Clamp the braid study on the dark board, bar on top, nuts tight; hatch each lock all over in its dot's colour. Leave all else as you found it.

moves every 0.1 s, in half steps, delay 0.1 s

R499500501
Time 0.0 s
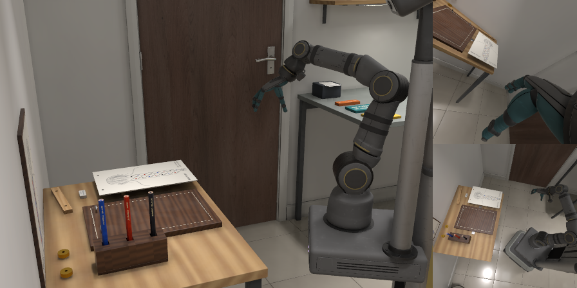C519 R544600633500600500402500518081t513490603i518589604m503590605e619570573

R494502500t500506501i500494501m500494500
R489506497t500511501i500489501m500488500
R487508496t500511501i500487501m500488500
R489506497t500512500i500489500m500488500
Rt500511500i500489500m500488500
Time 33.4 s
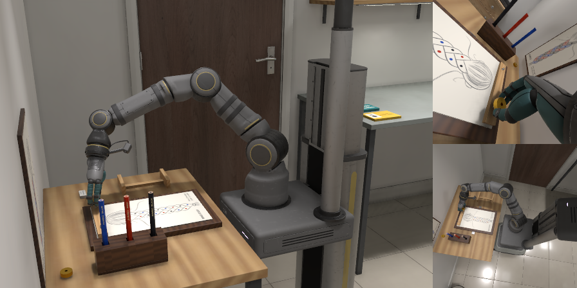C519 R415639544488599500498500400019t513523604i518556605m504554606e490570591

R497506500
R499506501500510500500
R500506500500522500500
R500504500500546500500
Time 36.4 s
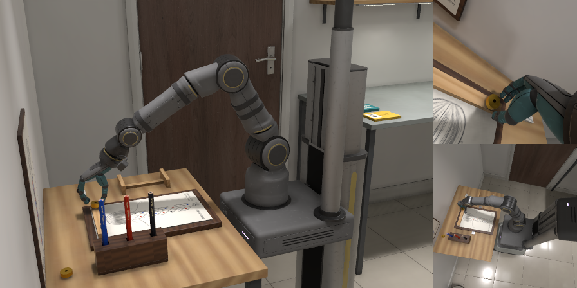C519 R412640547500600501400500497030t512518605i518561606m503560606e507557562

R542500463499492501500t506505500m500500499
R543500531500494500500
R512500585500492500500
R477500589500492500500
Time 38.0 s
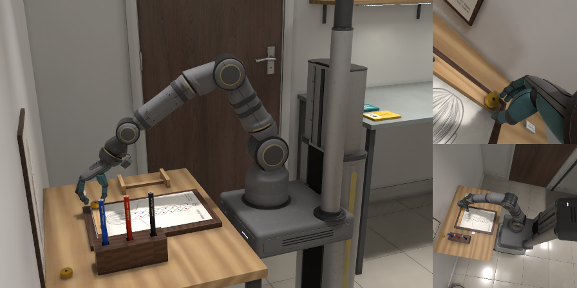C519 R412640547500600500402500481030t513518605i518561605m503561605e505557567

R548498468t506505500
R537500536500494500500
R500498586500494500500i500501500
R464500585500492500500
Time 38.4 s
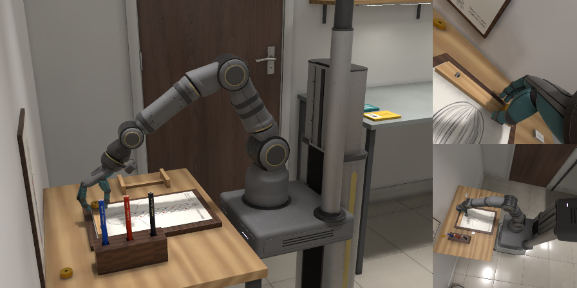C519 R417640540500600500402500478030t513518605i518560605m503561605e509556565

R452502529500492500500
R464502465499492499500i499496500
R503500417500492500500
R539500420500494500500i500499500
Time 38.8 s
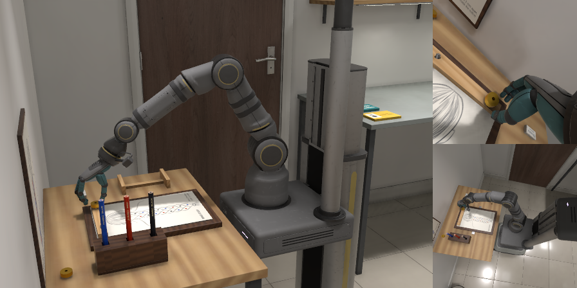C519 R412640547500600500404500473030t513518605i518561606m503561605e505557569

R549498473500494500500
R534500539500494500500
R493500585500494500500
R457500581500492500500
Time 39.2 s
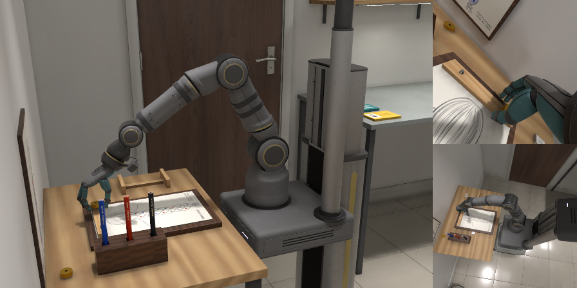C519 R417641540500600500405500470030t513518605i518560606m503561605e508556568

R449502526499492499500
R467500462500492500500
R512500416500492500500
R546500422500494500500
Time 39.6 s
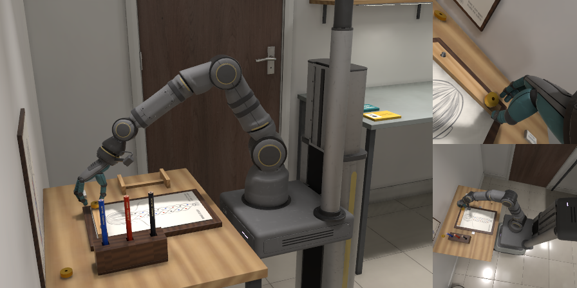C519 R411641547500600500406500466030t513518605i518561606m503561605e503558572

R551498477499494501500
R530500541500494500500
R491500572500494500500
R461500566500494500500
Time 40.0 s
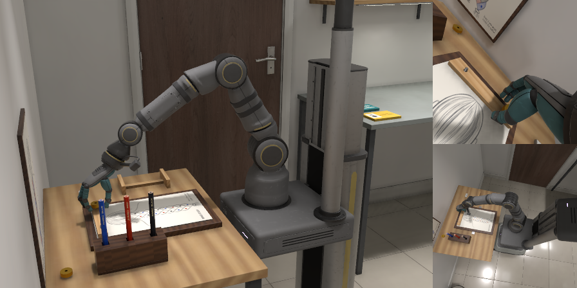C519 R418641540500600500407500462030t513518605i518560606m503561605e507556570

R461502543
R473500524
R490498507500498500500
R496498501
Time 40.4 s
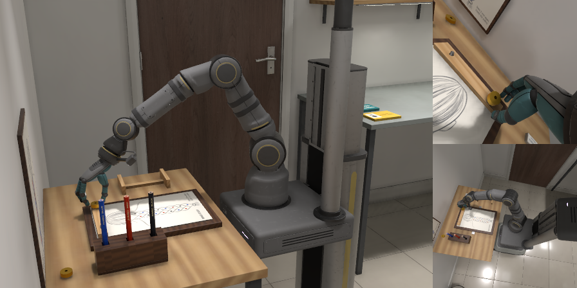C519 R413641549500600500408500460030t513518605i518561606m503561605e504557574

hold
hold
R496500484
R488500458500496500500
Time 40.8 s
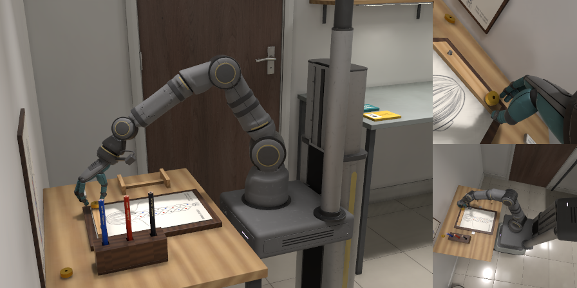C519 R412641549500600500409500459030t513518605i518560606m503561605e504557574

R505502435499494499500
R537500425499492499500
R553500457500492500500
R543500516500492500500t504507499
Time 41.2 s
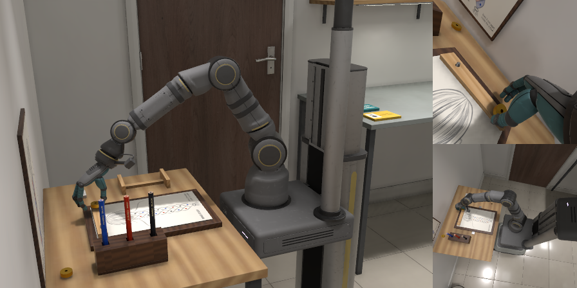C519 R414641540500600500410500457034t511514605i518560606m503561605e503558572

R502500569500494500500t501502500
R456500588499492499500
R441502549
R456502488500492500500m500496499
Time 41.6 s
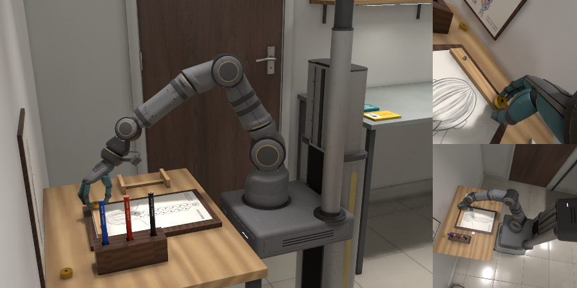C519 R415641547500600500412500453032t513518605i518564606m503562606e505557575

R501500434500492500500m500499500
R546498416501492501500
R559498457500492500500
R543500516500492500500t505506499
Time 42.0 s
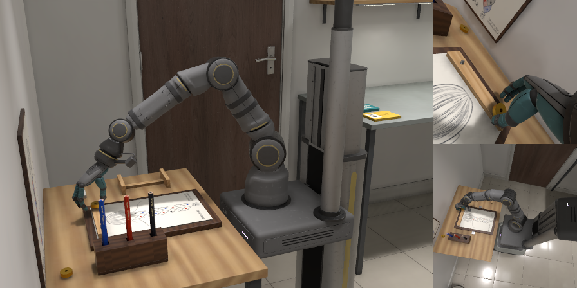C519 R415641540500600500414500449034t510514605i518560606m503560605e502558574

R497500569500494500500
R450500583500492500500t500501500
R438500543500494500500
R457502484500492500500
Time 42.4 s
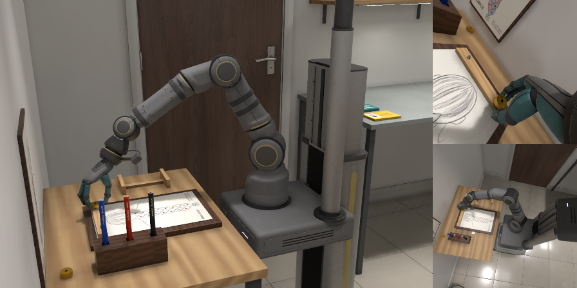C519 R414641547500600500416500445032t513518604i518563606m503562606e504557577

R506500433500492500500
R553500420500492500500
R565500462500492500500
R541500521t506506500
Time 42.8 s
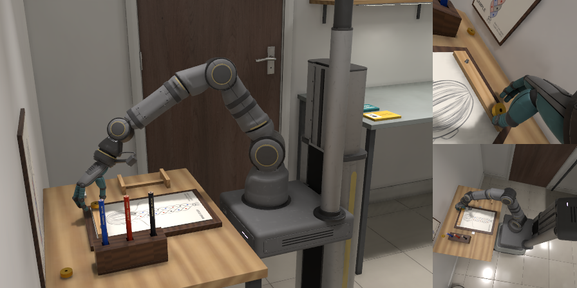C519 R415641540500600500419500442034t509514605i518560606m503561605e501559576

R491500569500494500500
R443500579499492499500t501501500
R435500538499492499500
R459502479500492500500
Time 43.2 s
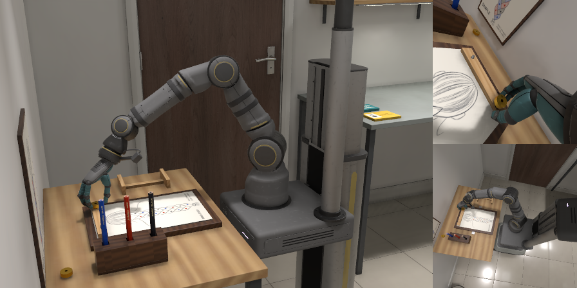C519 R414641547500600500421500438032t513518605i518563606m503562606e503558579

R512500433500492500500
R558500426501494501500
R567500468500494500500
R540500525500492500500
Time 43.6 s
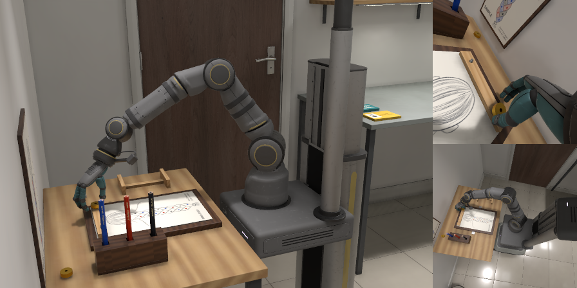C519 R415641540500600500424500435034t510514605i518560606m503561605e500560578

R485500569500492500500
R436500574499492499500
R433502532500494500500
R462502476500494500500
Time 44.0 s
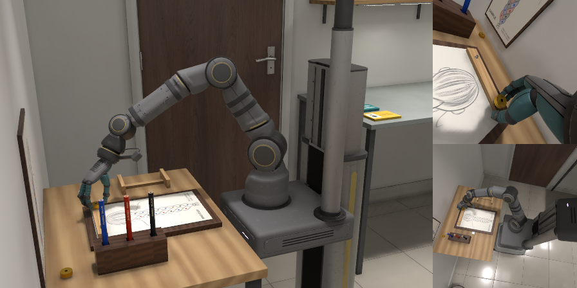C519 R414641547500600500427500432032t513518605i518563606m503562606e501559580

R516500435500492500500
R566498430500492500500
R569498472500492500500
R539500526500492500500
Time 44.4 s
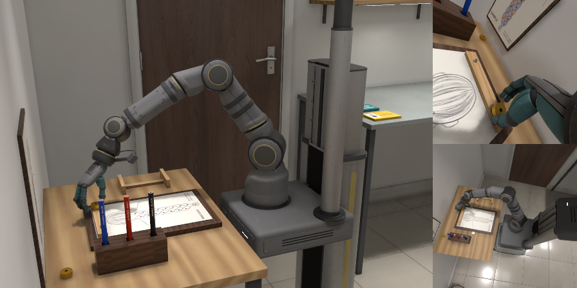C519 R416641540500600500430500429034t510514605i518560606m503561605e499561579

R485500561500494500500
R446502556499492499500
R438502535
Rm500496499
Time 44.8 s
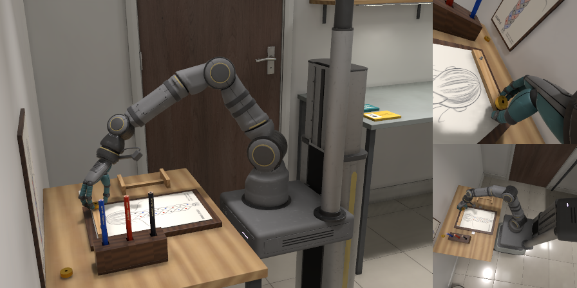C519 R415641546500600500433500426032t513518605i518563606m503562606e500560582

hold
R494500500
hold
hold
R501498473501502501500
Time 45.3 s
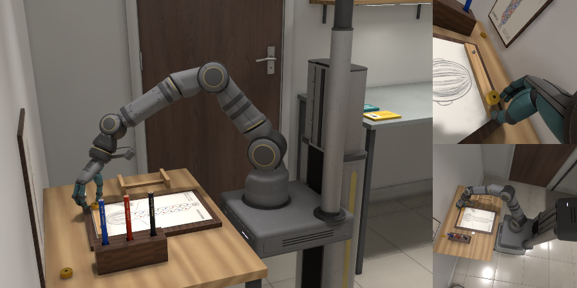C519 R411641548500600500433500425030t513518605i518560606m503560605e496563582

R511498449
R543498439501504501500
R570498454500506500500
R557500499
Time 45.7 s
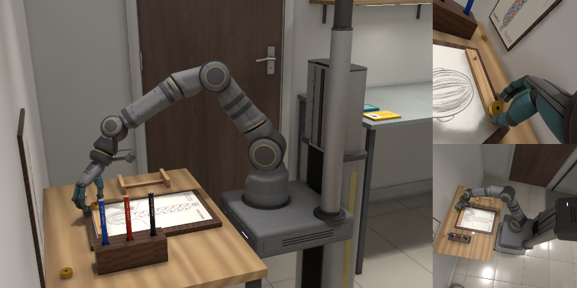C519 R414641542500600501432500426036t509512605i518560606m503560605e497562580

R515500548500506500500t503506499
R458500571500506500500t501502500
R426500556499506499500
R441502509501506499500t500499500
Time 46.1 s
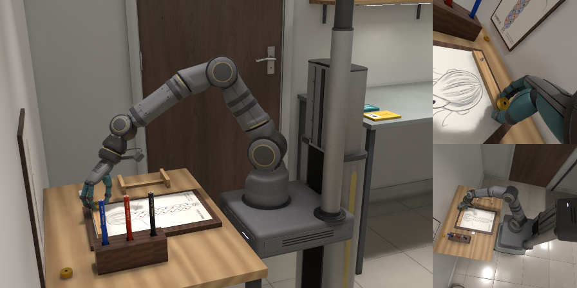C519 R416641546499600500430500428032t513519605i518563606m504564606e502559581

R481502456500506500500
R537500430500506500500
R571498441500506500500
R561498492500506500500
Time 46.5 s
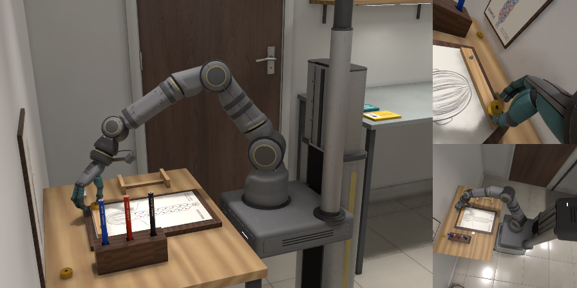C519 R412641543500600500428500431033t508514605i518561606m504560605e498561579

R520500545500506500500t504506500
R464500574500508500500t501502500
R432500565499502499500
R454500525496478504500
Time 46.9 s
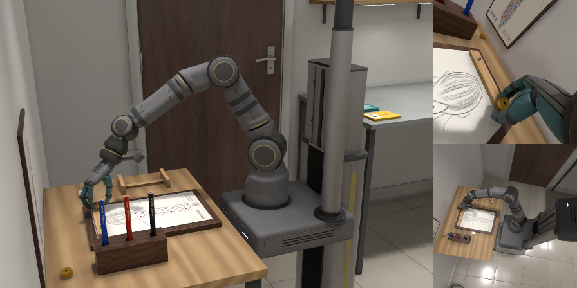C519 R416641546500600500426500433033t513518605i519563606m504565606e503558580

R496502484492454509500t500503500i499497499m500497499e475520529
R522500466490452510500t500505500m500495500e493508521
R524498473t500505500e500502511
Rt500505500m500495500
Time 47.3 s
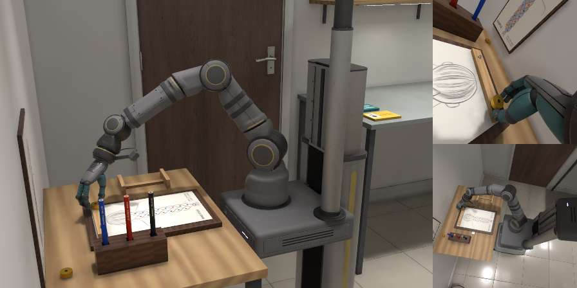C519 R414641545497600496440495420025t513521605i517560605m504558605e498562584

Rt500500499i500501500m500495500
Rt501500499m500495500
Rt501509498i500496500m500498499
Rt503524493i500487497m500495497
Rt504535485i500479493m500490495
